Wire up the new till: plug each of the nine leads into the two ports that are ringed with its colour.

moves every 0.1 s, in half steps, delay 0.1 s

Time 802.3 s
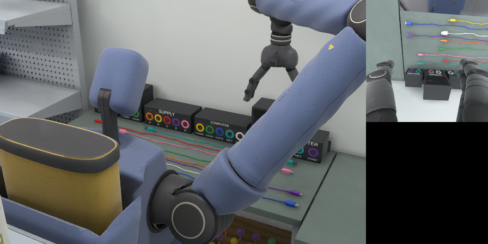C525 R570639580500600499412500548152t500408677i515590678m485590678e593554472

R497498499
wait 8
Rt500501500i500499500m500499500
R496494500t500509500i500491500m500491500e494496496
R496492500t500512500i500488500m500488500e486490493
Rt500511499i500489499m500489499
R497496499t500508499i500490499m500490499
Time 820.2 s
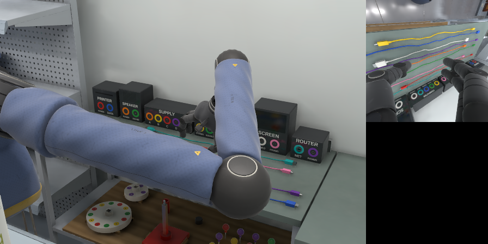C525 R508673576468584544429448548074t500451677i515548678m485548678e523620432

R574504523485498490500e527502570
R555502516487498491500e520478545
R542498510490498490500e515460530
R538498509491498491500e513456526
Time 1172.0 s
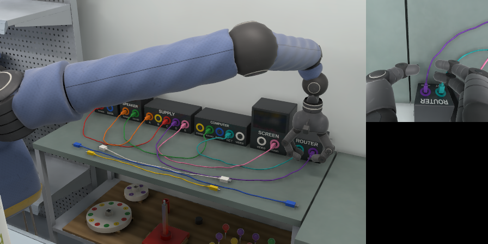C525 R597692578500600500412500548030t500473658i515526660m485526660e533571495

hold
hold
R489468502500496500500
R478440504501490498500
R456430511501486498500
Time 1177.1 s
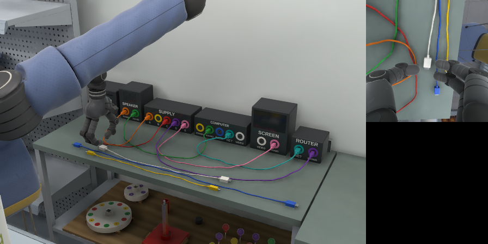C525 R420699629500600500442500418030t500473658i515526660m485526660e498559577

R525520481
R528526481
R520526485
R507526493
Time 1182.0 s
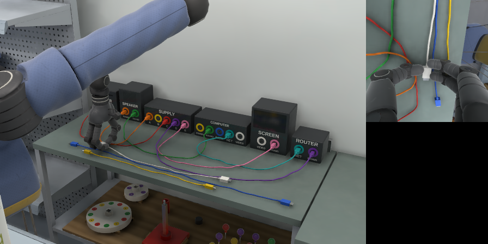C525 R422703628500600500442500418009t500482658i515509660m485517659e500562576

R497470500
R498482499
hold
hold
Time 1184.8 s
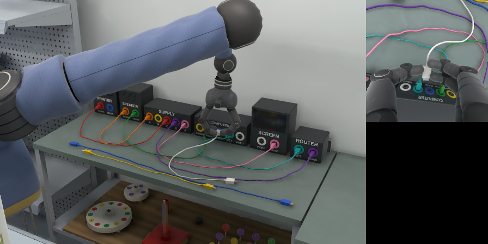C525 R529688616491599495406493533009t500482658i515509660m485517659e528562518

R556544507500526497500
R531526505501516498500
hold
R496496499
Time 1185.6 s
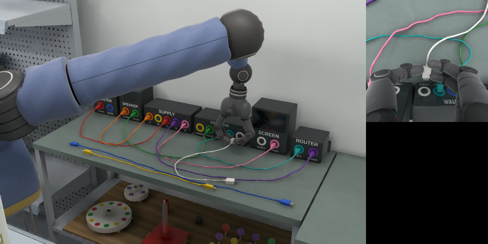C525 R539696617491600496412494547009t500482658i515509660m485517659e530570519

R510494521502500501500
R511494527
R510494524502500501500
R508494520502500501500
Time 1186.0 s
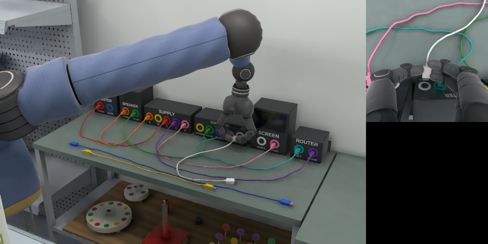C525 R542696621490599497412493547009t500482658i515509660m485517659e529570522

R505496513
R505500511
R501506508
R500508507
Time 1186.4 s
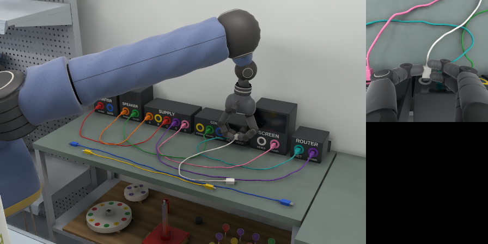C525 R544696624489599497412492547009t500482658i515509660m485517659e528571525

R501506506
R501504506
R500502503
R502500501
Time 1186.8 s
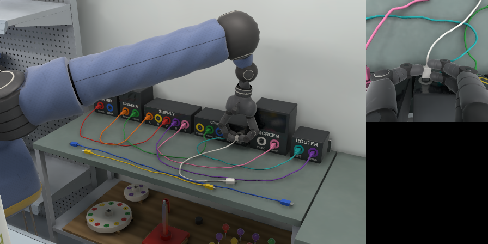C525 R544698626489599497412492547009t500482658i515509660m485517659e528572527

hold
R495498504e496502512
R491498506e495498514
R495496507500500500500e497504515
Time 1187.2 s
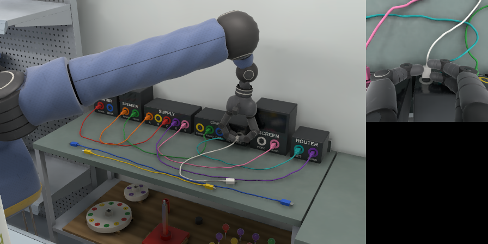C525 R544698626489599498412492547009t500482659i515509661m485517659e528572528

R498496506e498508513
R501498506e497506515
R501498508
hold
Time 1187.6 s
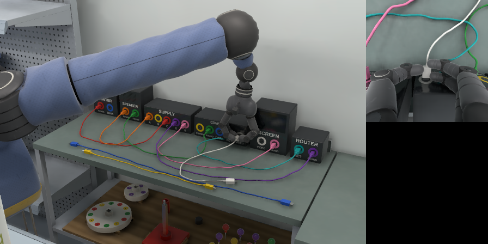C525 R545698626489599498412491547009t500482659i515509661m485517659e528572528

hold
R502498511500500500500
R504498515
R504498515501500498500
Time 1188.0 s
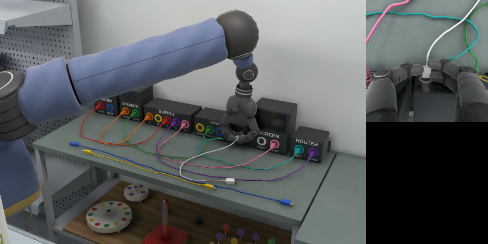C525 R545698627490599500412491548009t500482659i515509661m485517659e528572528

R505498518
R506498519500498500500
R506498519500498500500
R506498519497500500500
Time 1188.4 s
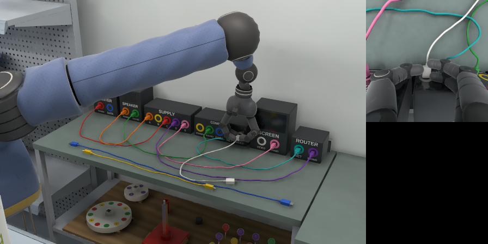C525 R545699627491600503412491547009t500482659i515509661m485517659e529573526

R506496519497502500500
hold
hold
R502496511t500524484i500480487m500481490
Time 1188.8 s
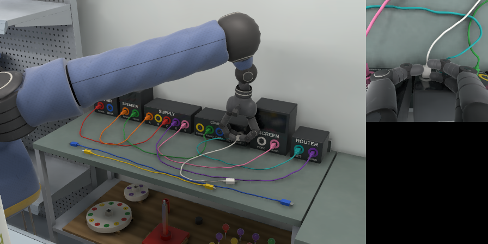C525 R546699628492600504412491546009t500482659i515509661m485517659e529573525

R499496504t500517489i500488491m500487493
R497496500t500503498i500504497m500499499
R496496499t500492499i500515499m500508501
R496494502t500490500i500517500m500510501
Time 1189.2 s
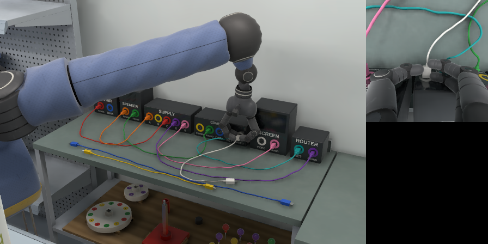C525 R545699628492600504412491546010t500481659i515511659m485517659e529573524

R496488502t500491500m500511502
R495480504t500496500i500505500m500511502
R494472501t500499500i500501500m500508502
R488466486t500501500m500505501
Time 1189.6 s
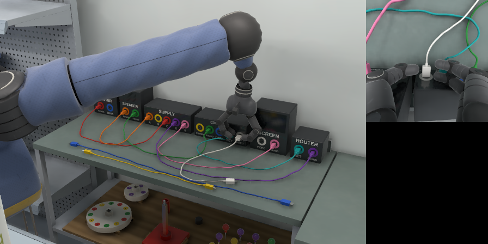C525 R545697627492600503412491547032t500471658i515526660m485527660e529572524

R480466469497500498500
R471480451497500493500m500498500
R468492441497502491500m500496499e506488456
R468498441497502491500e505490457
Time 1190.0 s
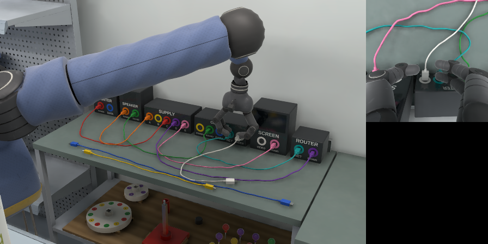C525 R541692620495600502412495547032t500472658i515526660m485529661e530568518

R471496451497500493500e504494466
R480498469498500496500
R491498489m500499500
hold
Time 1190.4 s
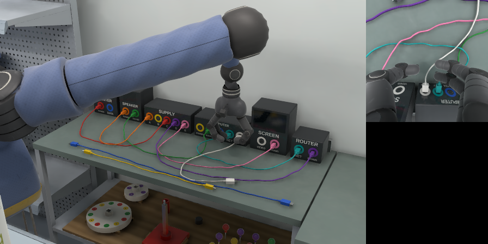C525 R537692611500600501412500548031t500473658i515526660m485527660e531566509

hold
hold
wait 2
R497494498
hold
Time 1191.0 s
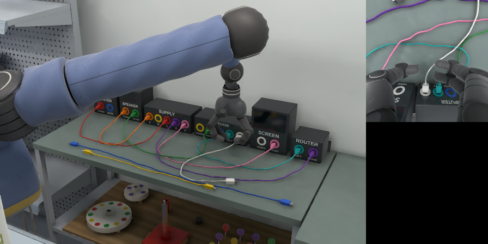C525 R537692611500600500412500548030t500473658i515526660m485526660e531566509

hold
hold
R497484481500512500500
R495472462500524500500
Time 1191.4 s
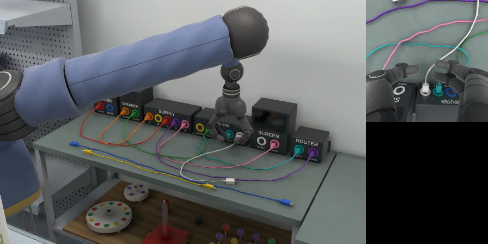C525 R537692611500600500413500548030t500473658i515526660m485526660e531566509

R494474452500532500500
R495488455500536500500
R495496458500538500500
R495498458497536500500e504506463
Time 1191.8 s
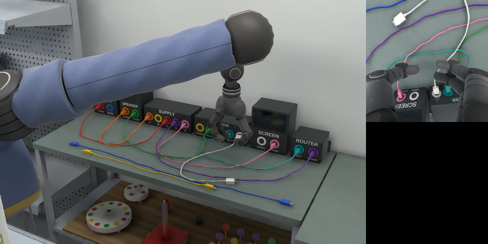C525 R536688601500600501427500568030t500473658i515526660m485526660e532566499

R494498457497536500500
R494496459500536500500
R495498458500536500500
R496500453500536500500
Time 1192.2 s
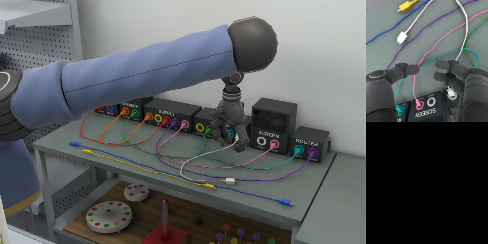C525 R536688592500600500448500585030t500473658i515526660m485526660e532568490

R494504452499536502500
R495508451499536502500
R495518445500536500500e501520447
R495528438500536500500
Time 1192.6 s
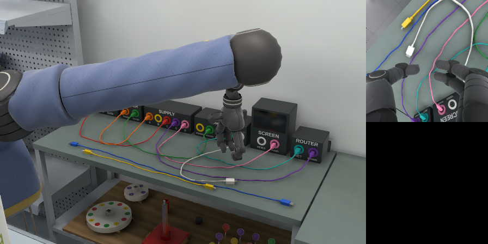C525 R535690582500600500472500596030t500473658i515526660m485526660e533572480

R493538437500530500500
R494540442500522500500
R495526465500512500500
R496508488
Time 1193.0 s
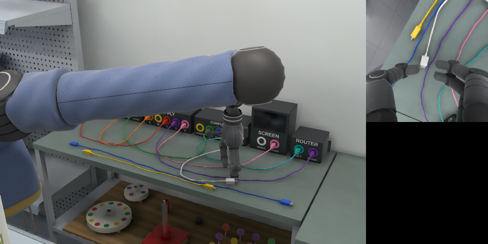C525 R535698569500600500492500600030t500473658i515526660m485526660e533577468

hold
hold
R488508499498508499500
R480520498498516499500
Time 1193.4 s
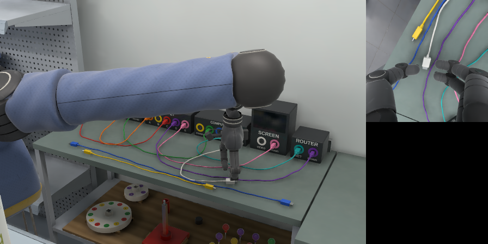C525 R534699569500600500493500600030t500473658i515526660m485526660e533578466

R480526498500516500500
R486524500500510500500e503510507
R493522500e503508507
R496518502500502500500e502506504
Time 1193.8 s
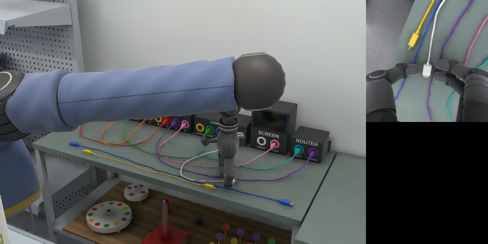C525 R531705569500600499502501600030t500473658i515526660m485526660e533580468

R497510498e501508498
hold
hold
hold
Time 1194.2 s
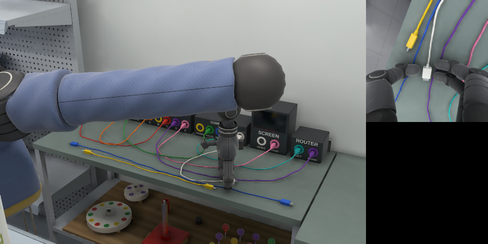C525 R531707568500600499503501600030t500473658i515526660m485526660e533581468

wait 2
R497498500m500500501
hold
R499500502
Ri500500501
R497498500
Ri500501501
Rt500505500i500495500m500496500
hold
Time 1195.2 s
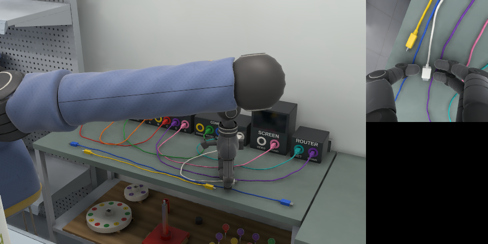C525 R531707569500600500503500600029t500473658i515525660m485525660e533581469

Ri500495500m500495500
Rt500503500i500495500m500496500
Ri500495500m500496500
Rt500503500i500495500m500496500
